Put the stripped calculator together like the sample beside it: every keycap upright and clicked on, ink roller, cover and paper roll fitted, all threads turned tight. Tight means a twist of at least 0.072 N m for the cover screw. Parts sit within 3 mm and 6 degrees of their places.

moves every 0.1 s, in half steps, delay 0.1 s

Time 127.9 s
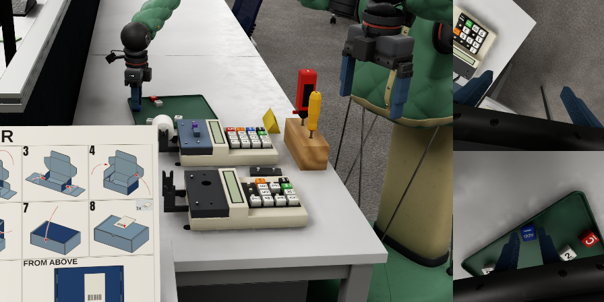C525 R441674691500600500510500599030e490579801 L566592498500600500554500416110e689569499

hold
R501498501
hold
hold
hold
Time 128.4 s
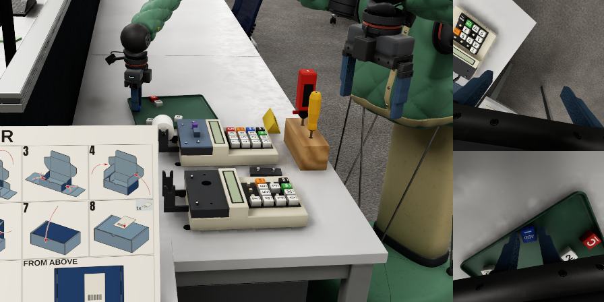C525 R441674691500600500510500599026e490579801 L567592498500600500554500416110e689569499

R501492501
R501470501500498500500
R503444500500490500500
R510416493499472501500e501478499
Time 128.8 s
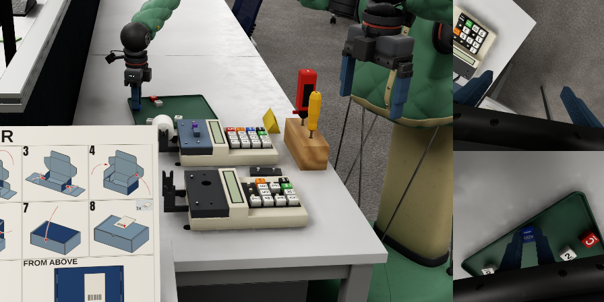C525 R441672691500600500510500600021e490579801 L566592498500600500554500416110e689569499

R518404484500452500500e500468494
R536412465500444500500e491470478
R551430447500440500500e484474465
R565462435501442499500e477480452
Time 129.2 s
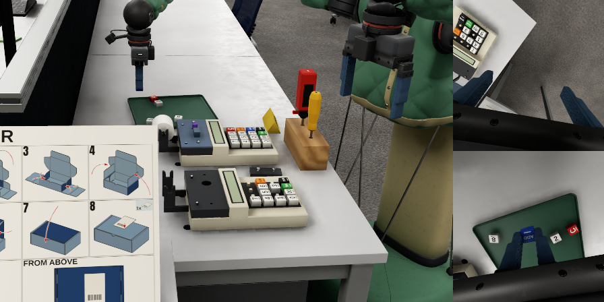C525 R445654687499600500479500598021e491573802 L567592498500600500554500416110e689569499

R574482427501442499500e471486441
R577494424500442500500e469490434
R577496424499442499500e469492431
R575498425499442499500e471490430
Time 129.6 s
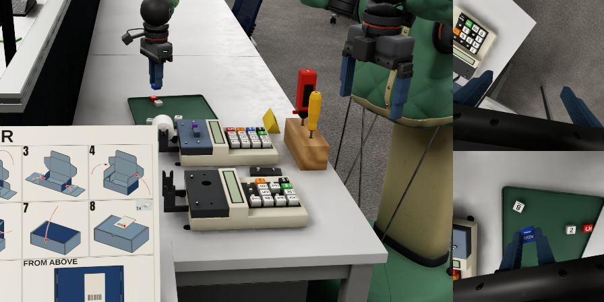C525 R459649671500600501440499580021e487569792 L566592498500600500554500416110e689569499

R575498425499442499500e470490421
R575498422500442500500e470492416
R575498420500442500500e470494410
R574498421499442499500e474492408
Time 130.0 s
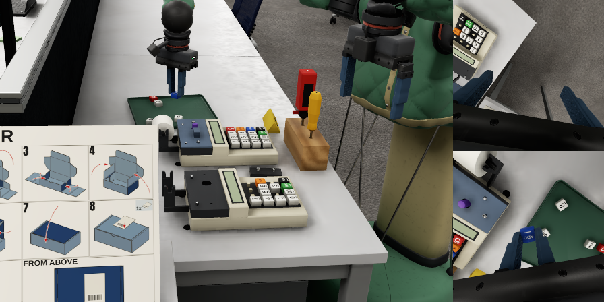C525 R475649654500600500412500547021e481567778 L567592498500600500554500416110e689569499

R571496421499442499500e477494406
R568496418499440499500e479500399
R565498418500442500500e481500396
R567498417500442500500e485500389
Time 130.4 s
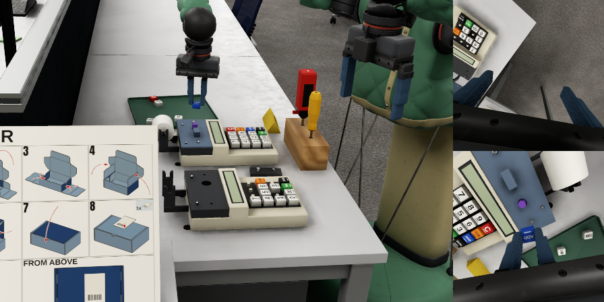C525 R490649637500600501400500505021e476565759 L567592497500600500554500416110e689569499

R565498415497442500500e490502396
R562498416497442500500e494504394
R561498414499442499500e497510391
R559496410500442500500e501510387
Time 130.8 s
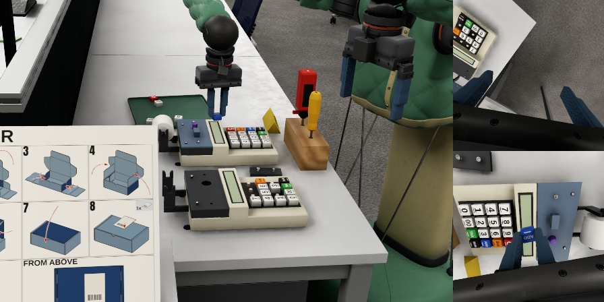C525 R504649618500600500407500462021e474563737 L567592497500600500554500416110e689569499

R557498413500442500500e507512387
R555496409499442499500e512510387
R554498410499442499500
R555498411497442500500
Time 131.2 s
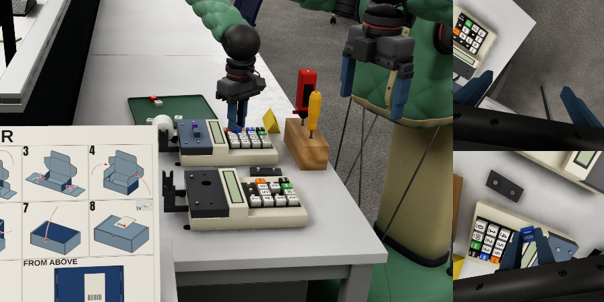C525 R516649598500600501432501426021e476564714 L567592497500600500554500416110e689569499

R555498411499442501500
R555498409499442501500
R552504411500442500500e532522395
R547524420499442499500e532532403
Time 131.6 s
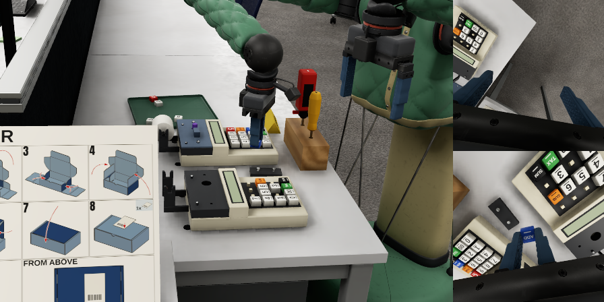C525 R527649578500600501470501405021e480567692 L567592498500600500554500416110e689569499

R539542437497448500500
R525550463497460500500
R511544486499472501500
R501522499500486500500
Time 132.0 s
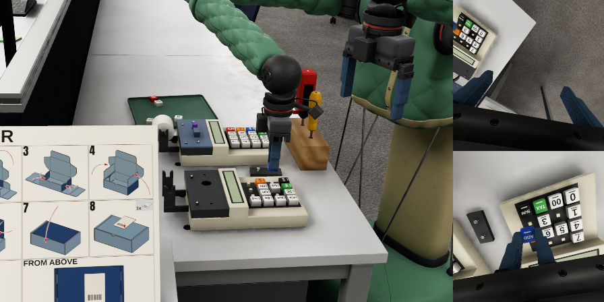C525 R536658564500600501507501400021e485573676 L567592497500600500554500416110e689569499

hold
hold
hold
R500498503
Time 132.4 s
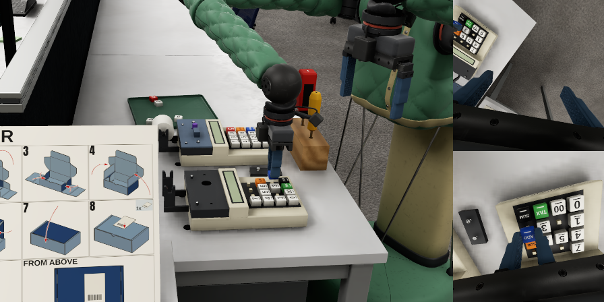C525 R536661563500600501514501401021e486575675 L567592498500600500554500416110e689569499

hold
R499498504
hold
R500496506
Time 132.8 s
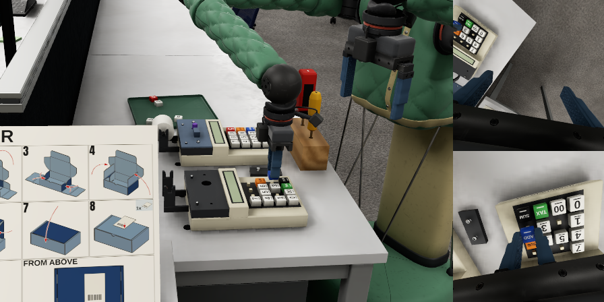C525 R536661563500600501514501401021e486575675 L567592497500600500554500416110e689569499

hold
hold
hold
R501506501
R501514501
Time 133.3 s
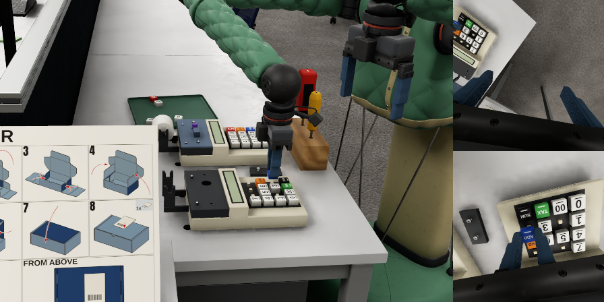C525 R535661564500600501514501401021e485575676 L567592498500600500554500416110e689569499

R501516501
R500510503
R500506503
hold
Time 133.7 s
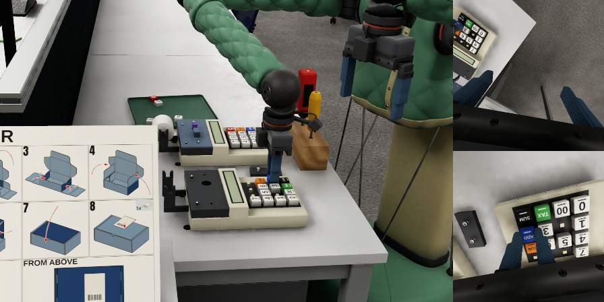C525 R536664563500600501514501401021e486577675 L567592497500600500554500416110e689569499

hold
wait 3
R503498503
hold
hold
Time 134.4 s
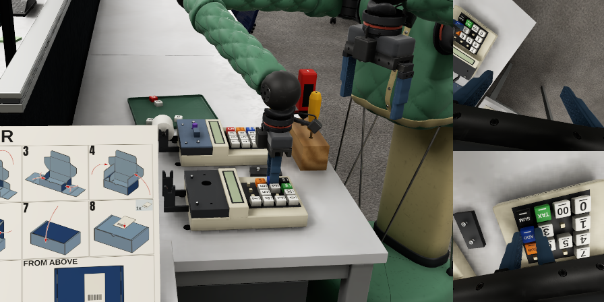C525 R536665563500600501513501401021e486578675 L567592498500600500554500416110e689569499

hold
R500496503500500500510
R500496503500500500507
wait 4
R501494501
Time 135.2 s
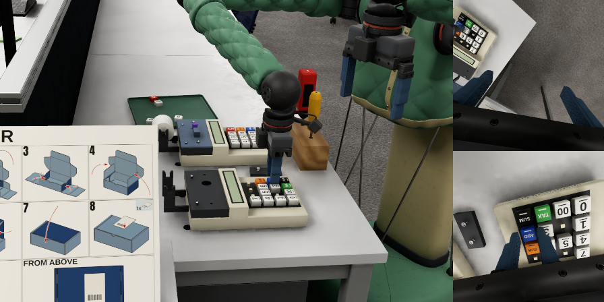C525 R536665563500600501513501401028e486577675 L567592498500600500554500416110e689569499

R501488501
R500486503497500500485
hold
R500496503500500500500
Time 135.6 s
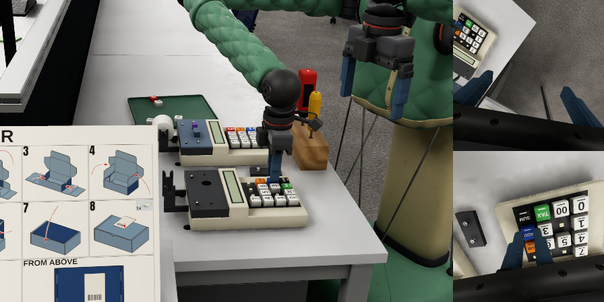C525 R536663563500600500513500401013e485577676 L567592497500600500554500416110e689569499

hold
R501502501
R501510501
R500514503
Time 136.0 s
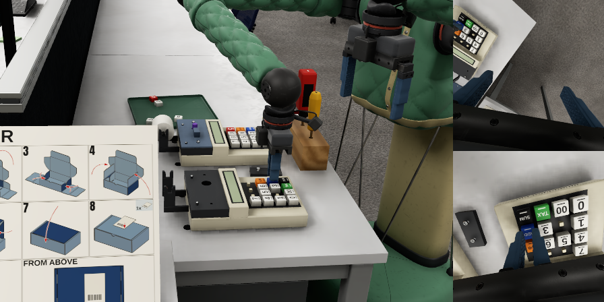C525 R536663563500600500513500401013e485577676 L567592498500600500554500416110e689569499

R500514503
R500512503
hold
hold
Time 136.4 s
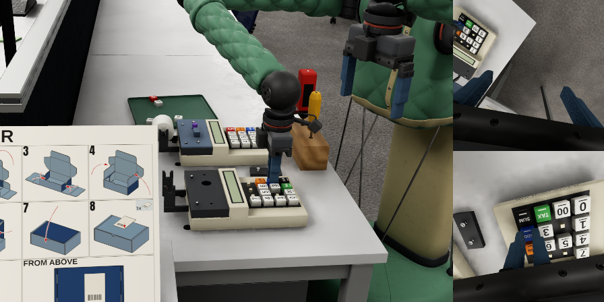C525 R536665563500600500513500401013e485578675 L567592498500600500554500416110e689569499

R500500503
R500488506
R495472523500504500500
R489462545500508500517
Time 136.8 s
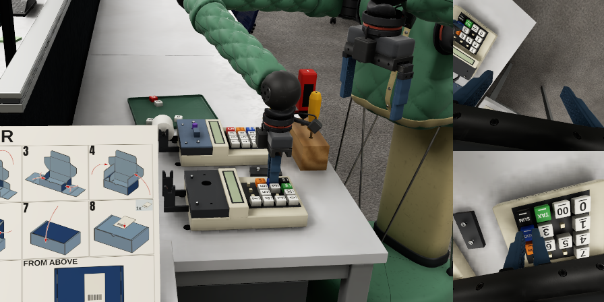C525 R535665563500600500513500401013e485578676 L566593497500600500554500416110e689569499

R480470578500514500500e474480564
R473484599500520500500
R468492608500522500500
R466496609500522500500
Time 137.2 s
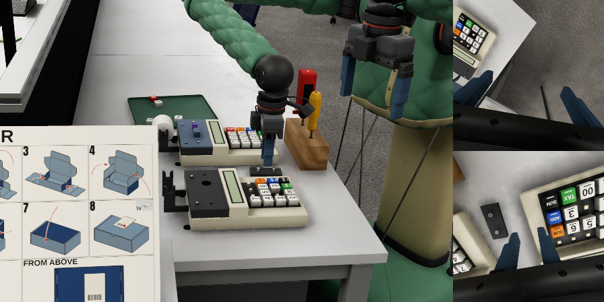C525 R532659578500600500503500400030e480572690 L567592498500600500554500416110e689569499

R468498611500522500500e473500602
R469498609500522500500e480498598
R468498611501522499500e483500604
R466498612501522499500e488504608
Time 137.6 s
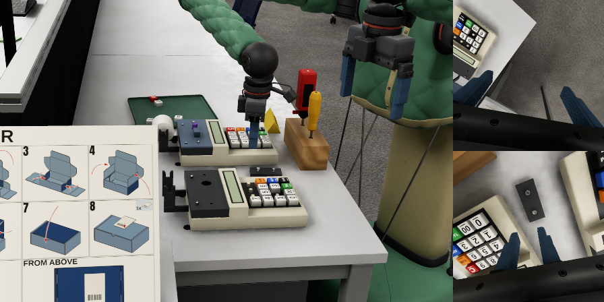C525 R525659601500600499487499401030e475571713 L567592498500600500554500416110e689569499

R462498611500522500500e492504612
R461498607500520500500e498508609
R456498605503520500500e502510610
R455498604503522500500e508506613
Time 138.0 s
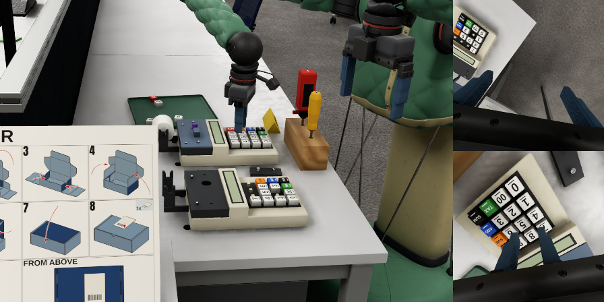C525 R517659624500600499472499404030e473571739 L567592498500600500554500416110e689569499

R451498603500522500500e515508614
R448498600500522500500e519512613
R445498600500522500500e524514613
R442498597501520501500e529514606
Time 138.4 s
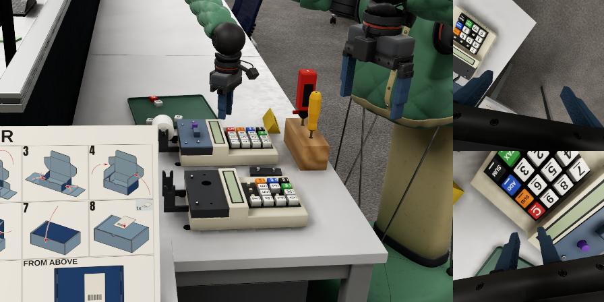C525 R506659646500600499456500410030e477572765 L567592498500600500554500416110e689569499

R438498596503520500500e533512598
R432498593501522499500
R431496589500522500500
R431498589501522501500
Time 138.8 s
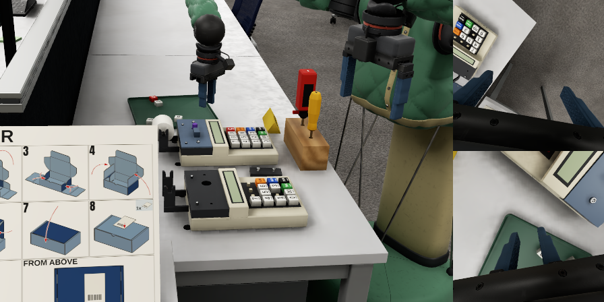C525 R493659667501600500443500418030e485575790 L567592498500600500554500416110e689569499

R428498586501522501500e538512573
R422500586500522500500e539510569
R424498585500520500500e538514562
R425498583501520501500e535516553
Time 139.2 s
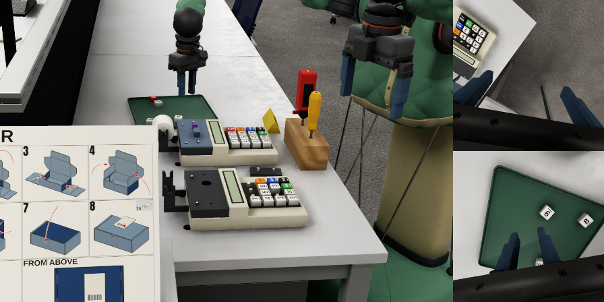C525 R477659685501600500430500429030e495578808 L567592498500600500554500416110e689569499

R425498583501522501500e532514545
R426500582501522501500e529514539
R429514579500522500500e525514532
R439532569500520500500e514512517
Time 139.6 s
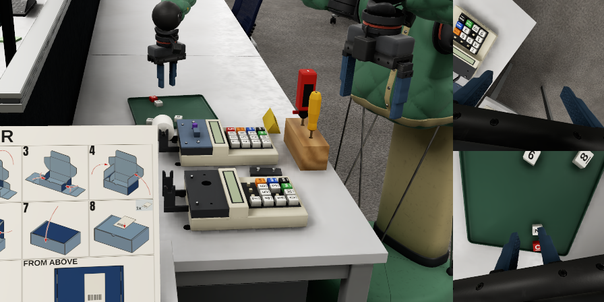C525 R461659703500600500419500441030e504582821 L566592498500600500554500416110e689569499

R457542547501516501500
R481540520500510503500
R496526507500506503500
hold
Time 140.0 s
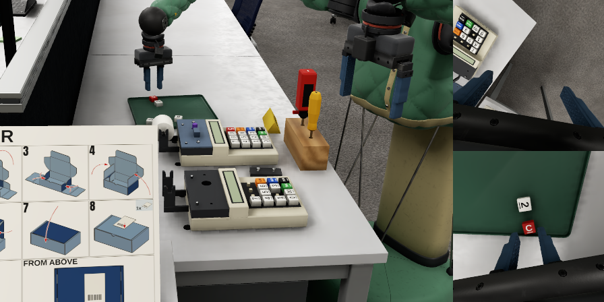C525 R451668714500600500413500450030e507584824 L566592498500600500554500416110e689570499

hold
R503496500500500500500
R501498501
R500510500
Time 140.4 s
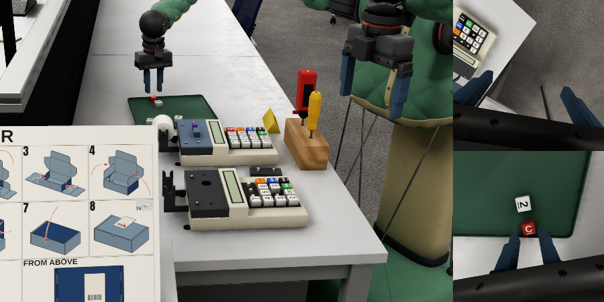C525 R452669714500600500413500452030e507585825 L566592498500600500554500416110e689570499

R501522499
R503522500500498500500
R503516500
hold
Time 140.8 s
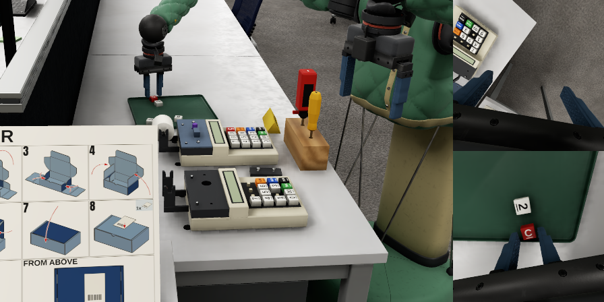C525 R451673714500600500413500451030e506585824 L566592498500600500554500416110e689570499

R503500500
R503498500500500500470
hold
hold
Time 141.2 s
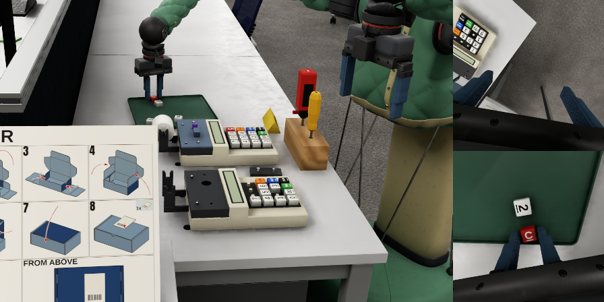C525 R452674714500600500413500451030e506586824 L566592498500600500554500416110e689570499

hold
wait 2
R501492501
R501470501500502500500
R503442497500506500500
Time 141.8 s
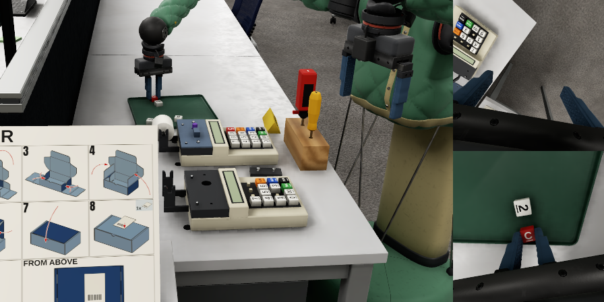C525 R452674714500600500413500451021e506586824 L566592498500600500554500416110e689570499

R511418483500518500500
R516408466500528500500e483472478
R529422442500532500500
R538438420500534500500
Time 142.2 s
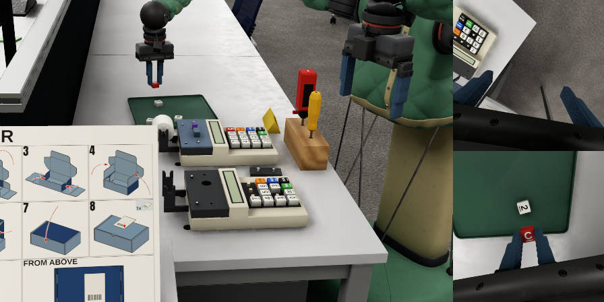C525 R453662711500600500409500459021e506583824 L566592498500600500554500416110e689569499

R544464409500534500500
R546480403500534500500e445476422
R549492403500532500500e445472413
R549496403500532500500e446476409
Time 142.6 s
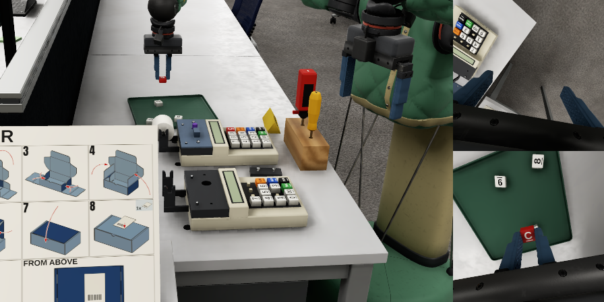C525 R462651691500600500401500486021e497577812 L566592498500600500554500416110e689569499

R548496402499534499500e449482409
R549496400499534499500e450482402
R546498403499534501500e454480397
R548498402499534501500
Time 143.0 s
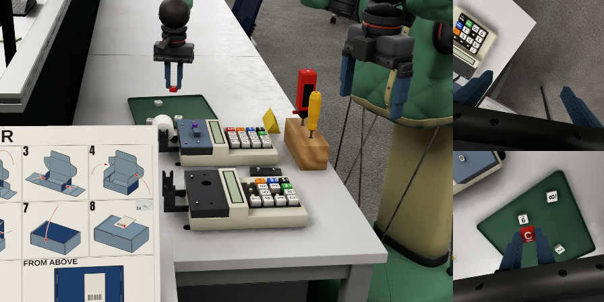C525 R472650670500600500401500511021e487572794 L566592498500600500554500416110e689569499

R549498403500534500500
R548498404500532500500
R546498403497532500500e471486389
R545496404497534500500
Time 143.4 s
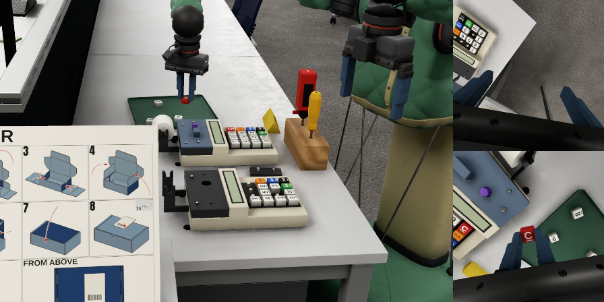C525 R482651648500600501407500535021e479569772 L567592498500600500554500416110e689569499

R548496404500534500500
R548498404500534500500
R548498404499534499500e490496384
R548498404497532500500
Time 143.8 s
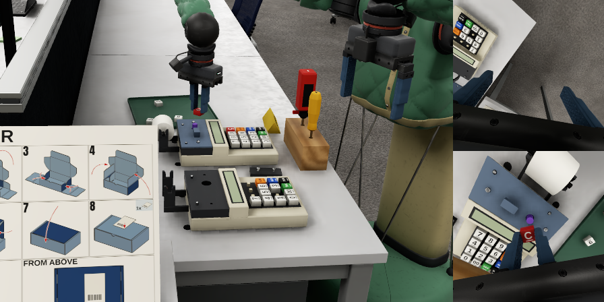C525 R491651627500600501418499558021e475566749 L567592497500600500554500416110e689569499

R546496403499532501500
R546498403499534501500
R545496404500534500500e508502385
R546496403499534499500e515498381
